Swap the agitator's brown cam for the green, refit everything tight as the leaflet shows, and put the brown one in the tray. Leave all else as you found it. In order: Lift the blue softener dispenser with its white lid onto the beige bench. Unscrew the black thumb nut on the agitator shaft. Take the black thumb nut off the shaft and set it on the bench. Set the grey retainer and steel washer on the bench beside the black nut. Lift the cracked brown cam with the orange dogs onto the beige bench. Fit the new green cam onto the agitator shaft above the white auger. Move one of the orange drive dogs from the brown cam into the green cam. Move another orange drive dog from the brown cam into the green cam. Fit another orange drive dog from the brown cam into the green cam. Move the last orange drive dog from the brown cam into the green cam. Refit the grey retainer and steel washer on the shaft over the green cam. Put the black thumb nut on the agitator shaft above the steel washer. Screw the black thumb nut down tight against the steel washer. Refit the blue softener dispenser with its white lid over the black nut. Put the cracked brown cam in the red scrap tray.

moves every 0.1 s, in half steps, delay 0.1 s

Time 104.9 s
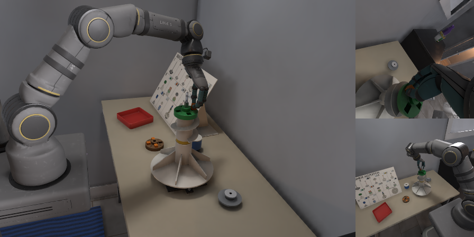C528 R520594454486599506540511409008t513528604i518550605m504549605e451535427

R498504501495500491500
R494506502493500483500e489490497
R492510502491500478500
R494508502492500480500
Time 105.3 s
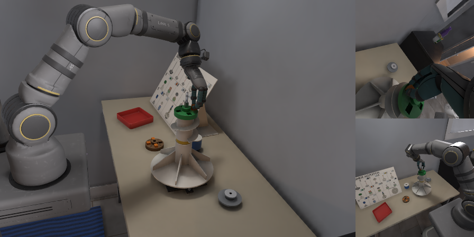C528 R520595454492600503540506409008t513528604i518550605m504549605e450534427

R496506501
hold
hold
hold
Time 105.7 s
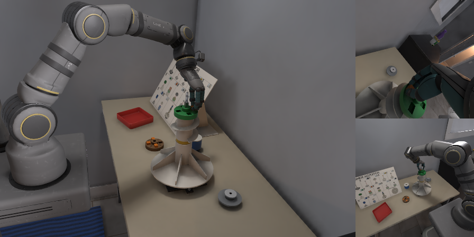C528 R519596454499600500541500409008t513528604i518550605m504549605e448533427

R500498500t500508498i499495499m500497499
R500496500t500503500i500498500m500499500
Rt500499500i500501500m500501500
R501496498t500499500m500501500
R501496498t500498499i500502499m500502499
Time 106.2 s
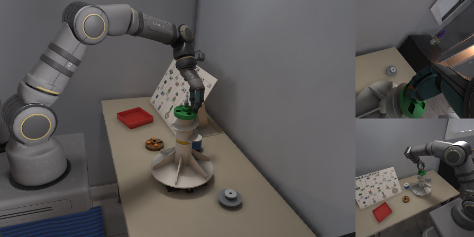C528 R519596454499600500541500409010t513527605i518551605m504550606e448533427

R501492498t500498500i500503500m500503500
R499468498t500495500i500505500m500506500
R500446500t500496500
R497440511
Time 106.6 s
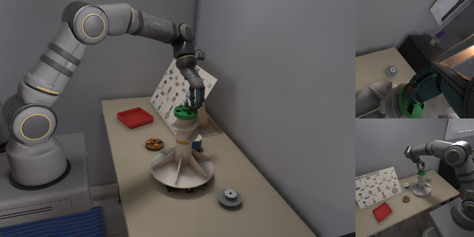C528 R519595454499600500541500409015t513525604i518553605m504553605e448532426

R496456526
R492494550500502500500
R493530571
R488560591500504500500
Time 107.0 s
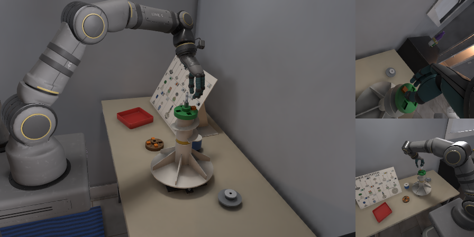C528 R519587457499600500541500409022t513522604i518556605m504557605e448533428

R486576603500504500500
R475586604500506500500
R467594598
R456600587502504499500
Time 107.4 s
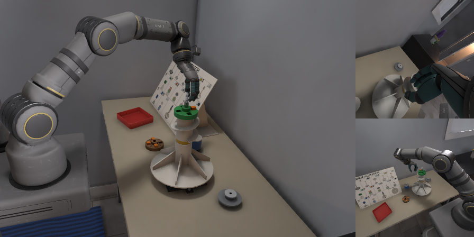C528 R516598475499600500538500408022t513522604i518556605m504557605e452544439

R445604573502504499500
R434606556502504499500
R424608540500506500500
R419608529
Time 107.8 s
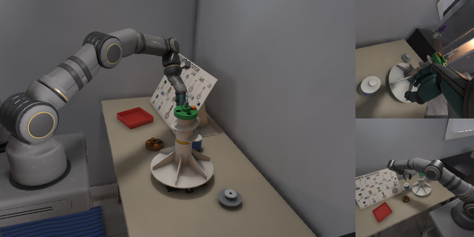C528 R507616488500600500536500407022t513522604i518556605m504557605e452554448

R415608522500506500500
R413608516
R414604514500504500500
R426592512500504500500e486530521
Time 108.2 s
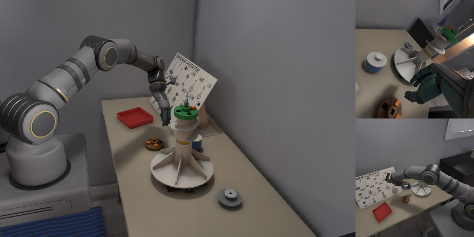C528 R493635493500600500533500406022t513522604i518556605m504557605e448558453

R440580510
R461568508
R476560503
R490540501
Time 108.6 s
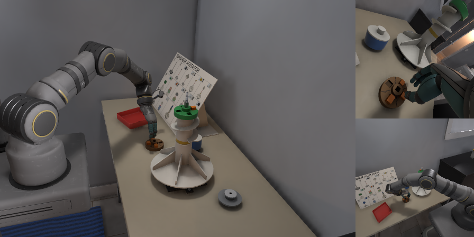C528 R482650495500600499531499405022t513522604i518556605m504557605e445563456

hold
hold
hold
hold
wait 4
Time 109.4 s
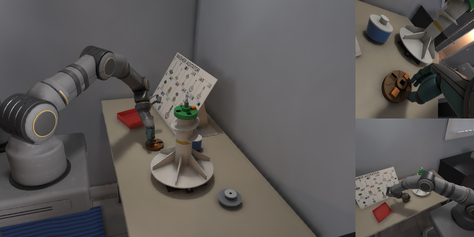C528 R480655495500600500531500405022t513522604i518556605m504557605e445566457

R499510498502502499500
R499522498t500502500i500498500m500497500
R499522498t500505500i500496500m500495500
R500514500m500495500
Rt500504500i500496500m500495500
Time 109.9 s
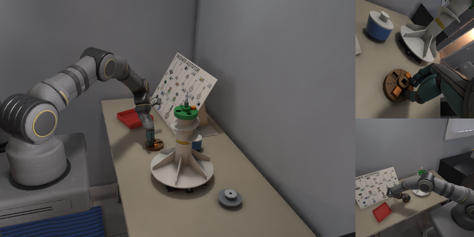C528 R480657495500600500530500405020t513523604i518555605m504556605e445568458

Rt500504500i500496500m500495500
Rt500504500i500496500m500495500
Rt500499500i500495500m500500499
Rt500503499i500499499m500499499
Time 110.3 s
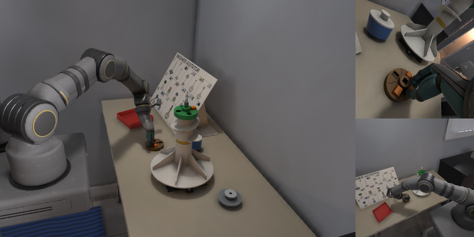C528 R480658495500600500530500405010t513527605i518551605m503550606e445568458

Rt500508497i499497498m500498498
R501502498t501513496i499494498m500496499
Ri499494498
R501500498i500493498m500495499
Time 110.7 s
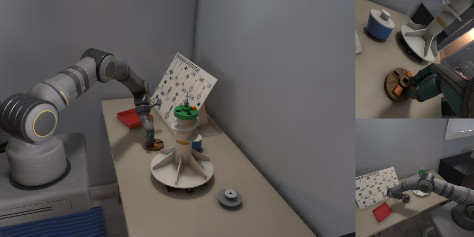C528 R480658496500600500530500405009t513528604i517550605m503550605e445568458

hold
R499490498i500494498
R499474498
R501456498
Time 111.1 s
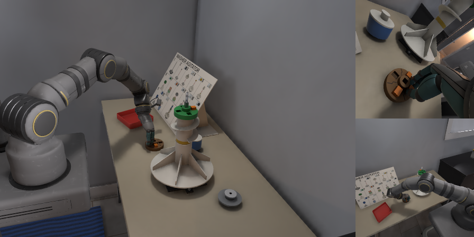C528 R480658495500600500530500405008t513528604i518549605m503549605e445568458

R503446495
R506442492
R509442487
R516436476
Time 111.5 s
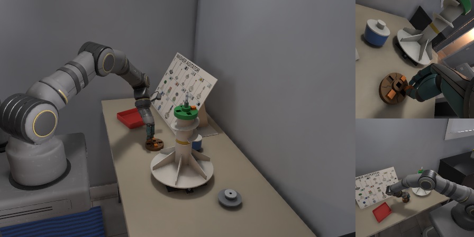C528 R480650495500600500530500405008t513528604i518549605m503549606e445562456

R524426461
R532412446
R537400436
R540392431498498501500e501422437
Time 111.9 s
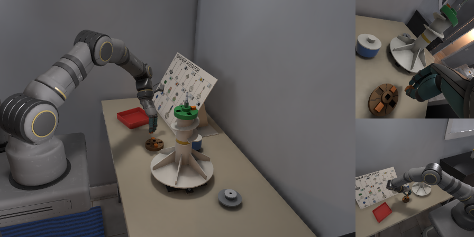C528 R484638490500600501530501405008t513528604i518549605m503549606e445552451

R541388431
R543388428498498501500
R543390428500498500500
R542390426
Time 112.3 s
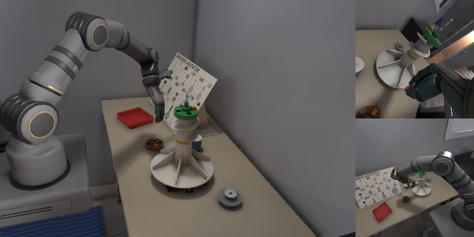C528 R490622480500600500531500405008t513528604i518549605m503549606e444539440

R544392426500498500500
R544392426498498501500
R545392423
R544396426498498501500
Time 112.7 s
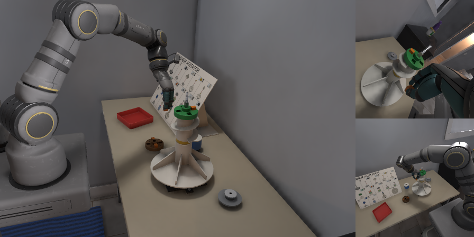C528 R498601466500600501533501405008t513528604i518549605m503549606e441530430

R541404431
R534428441500498500500
R529460451
R521496466
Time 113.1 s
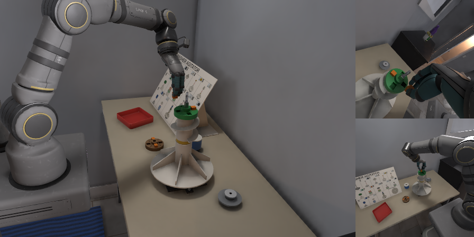C528 R505584454500600500534500406008t513528604i518549605m503549606e439526423

R513528479
R506548492
R501556498
R502548499
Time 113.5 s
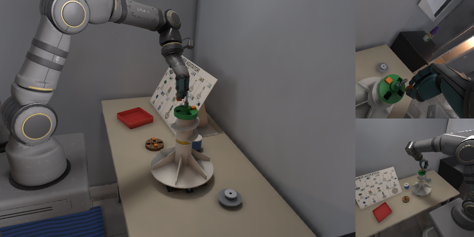C528 R508586450500600500534500406008t513528604i518549605m503549606e439526421

hold
R499512498
hold
hold
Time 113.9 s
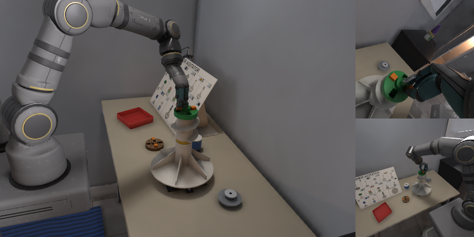C528 R508592450500600500534500406008t513528604i518549605m503549606e440526422

hold
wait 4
R501502496507494496500
R501504491520484490500
R501506489526482488500
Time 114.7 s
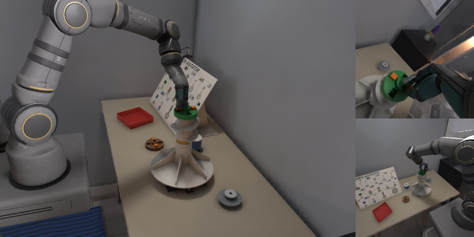C528 R507593450501600501534501406008t513528604i518549605m503549606e440526422

R500506492520486490500
R501506496
R499504498
R501504496
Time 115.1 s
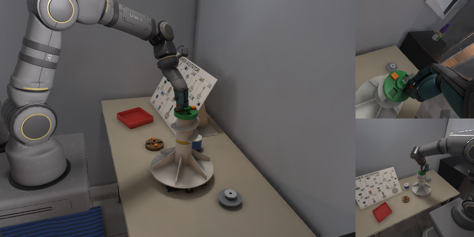C528 R508594449506599513543509410008t513528604i518549605m503549606e435523416

hold
R501502498497500503500t500511497m501495498
R501504502491500505500
R504508505483500507500
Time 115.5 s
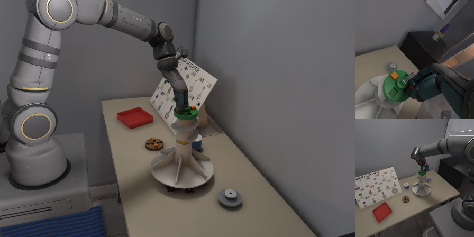C528 R507594449506599513543509410008t513528604i518549605m503549606e435523416

R504512507478500509500
R504510507480500508500
R503506503487500506500
hold
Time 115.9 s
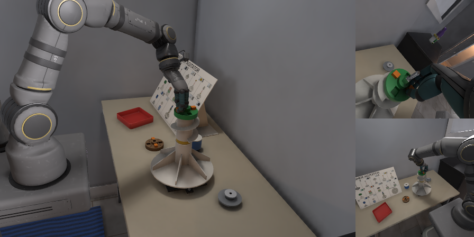C528 R508596450501600502543501409008t513528604i518549605m504549606e439525420

hold
hold
Rt500505499i500497499m500498499
R502498499t500499500i500499500m500499500
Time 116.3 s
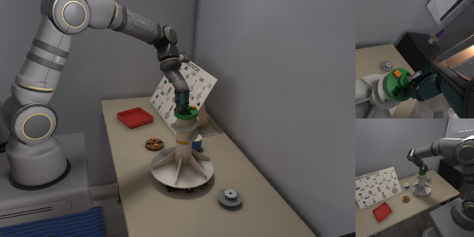C528 R508596450500600499543499409008t513528604i518549605m504549606e439526421

Ri500501500m500501500
R502496499t500499500i500502500m500502500
Rt500499500i500503500m500503500
R499490498t500498500i500503500m500503500
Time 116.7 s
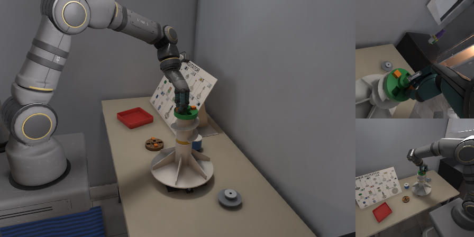C528 R508596450500600499543499409011t513526605i518550605m504550606e439526421

R499468498t500495500i500505500m500506500
R498444501t500496500
R494432514502494499500
R485436534502486499500
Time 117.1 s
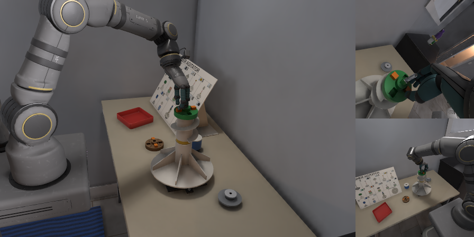C528 R508593450500600499542499409019t513523605i518555605m504555606e438525421

R472460565500470500500
R461492590500456500500
R455536600501444502500
R458570595501440502500
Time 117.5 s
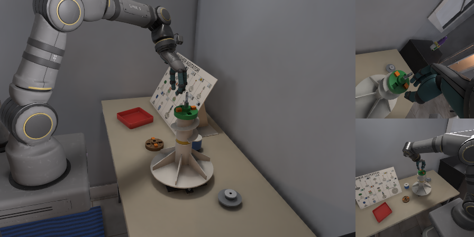C528 R505584457500600500552500414022t513522605i518557605m504557606e436525421

R463596583500438500500
R468610573500436500500
R469616568500436500500
R470618566501436502500
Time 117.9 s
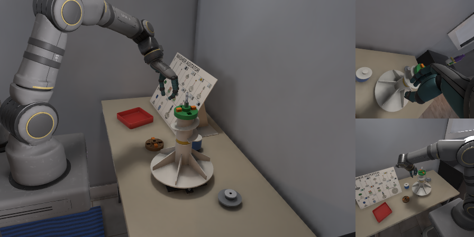C528 R497596473500600500578500438022t513522605i518557605m504557606e435525424

R470618566502436501500
R470618566502436501500
R472618565502436499500
R472616565502436499500
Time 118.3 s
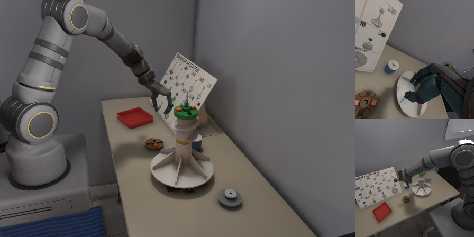C528 R491618486500600499597500476022t513522605i518557605m504557606e437529430

R471616563502436499500e524546551
R471614563502440501500
R477602553502450501500
R482586543502462499500
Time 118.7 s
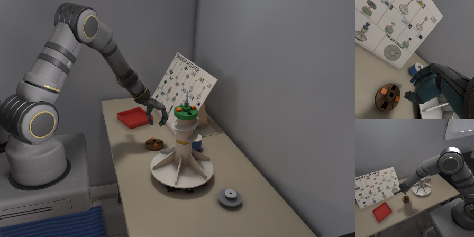C528 R486638497500600499599500513022t513522605i518557605m504557606e441536439

R490570528502478499500
R495560516
R500540506500496500500
hold
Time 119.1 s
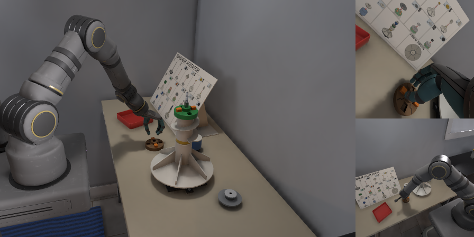C528 R483652503500600500596500530022t513522605i518557605m504557606e442544446

hold
hold
hold
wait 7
R501498498
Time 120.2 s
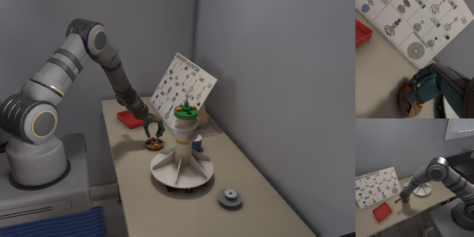C528 R484655503500600500595500530022t513522605i518557605m504557606e442546448

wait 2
R500510500
R498522501502502499500t500504500i500498500m500496499
R498522501t500506500i500495500m500494499
R500514500t500506500
Rt500506500i500495500m500495500
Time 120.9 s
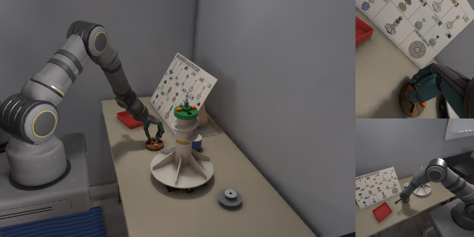C528 R483657504500600500596500530017t513524605i518555605m504554605e442547449

Rt500505500i500495500m499496500
Ri500495500m499496500
Rt500504498i500498499m500500499
Rt501509497i499496498m500498499
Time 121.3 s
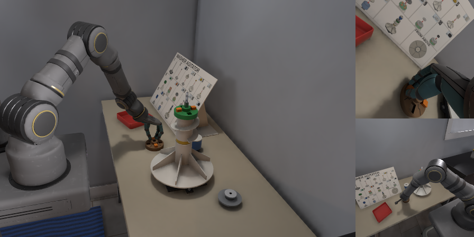C528 R483658504500600500596500530010t513528605i518550606m503550606e442548449

Rt501514495i499493497m501497498
hold
Ri500492497m500496498
hold
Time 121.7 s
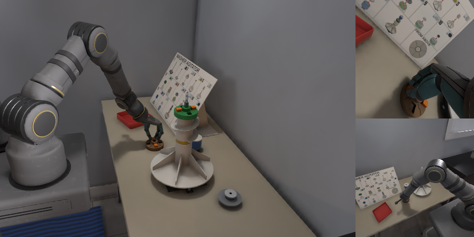C528 R483658504500600500596500530009t513529604i518550605m504550605e442548449

hold
R501482498
R501464498
R501448498
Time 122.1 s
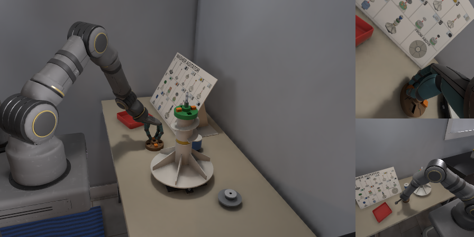C528 R483658504500600500596500530008t513529604i518550605m503550605e442548449

R503444495
R507444488
R511442480
R519434467500498500500
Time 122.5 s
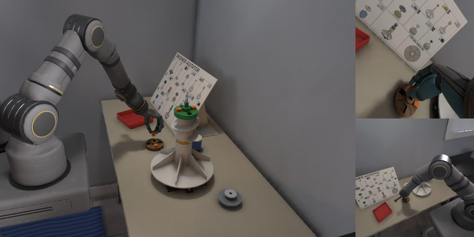C528 R484649503500600500596500530008t512529604i518550605m503550605e441542445

R528422454
R538410438
R541400431499498502500
R544394426498496501500
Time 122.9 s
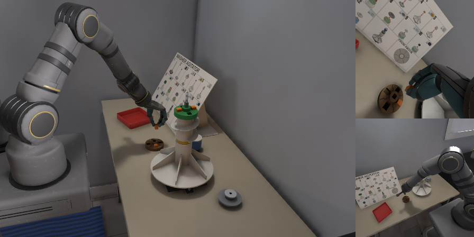C528 R488636496500600501595499531008t512529604i518550605m503550605e440533435

R544392424
R544392424500496500500
R544392424
R544392426500496500500
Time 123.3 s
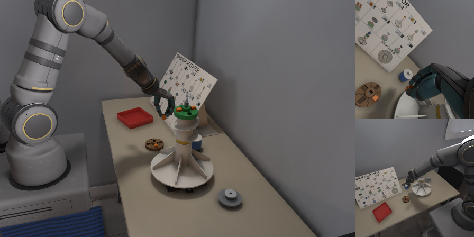C528 R495618484500600500595500532008t512529604i518550605m503550605e436524420

R544392426
R544392426498496501500
R542392426498496501500
R538396434
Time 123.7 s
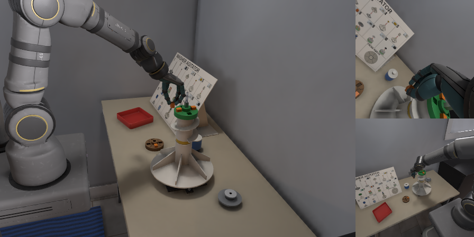C528 R502602473500600501594499534008t512529604i518550605m503550605e428520409

R534406441500496500500
R530436453
R524468463
R514510477
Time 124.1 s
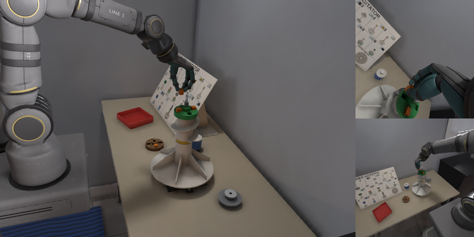C528 R508585462500600500593500535008t512529604i518550605m503550605e422519405

R507538488
R503554495
R501556498
R502540499
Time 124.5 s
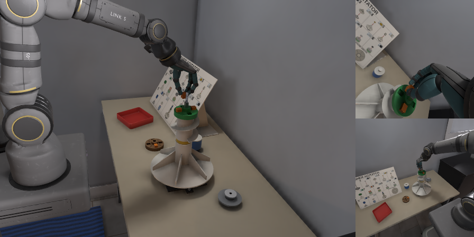C528 R510587458500600500593500536008t512529604i518550605m503550605e423519405

hold
hold
hold
hold
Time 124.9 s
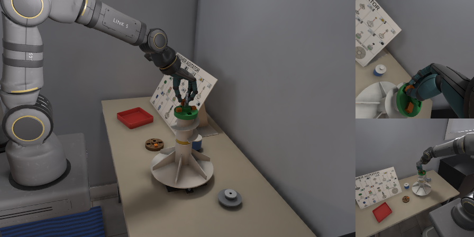C528 R510592458500600500593500536008t512529604i518550605m503550605e425519406

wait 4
R501502502491496505500
R502506506476492510500
R503508510470492511500
R504510507477494507500
hold
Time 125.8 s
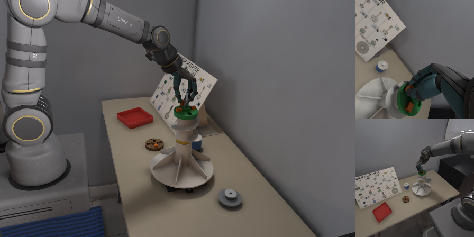C528 R510593459496599490592507539008t512529604i518550605m503550605e428520407

R501504502
R501502502
hold
R502502499502500499500
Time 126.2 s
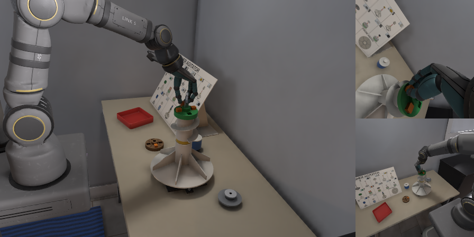C528 R510594459495599485591510539008t512529604i518550605m503550605e430520409

R501504498508500498500
R500508494515500495500
R499510490522500491500
R497508490522500491500
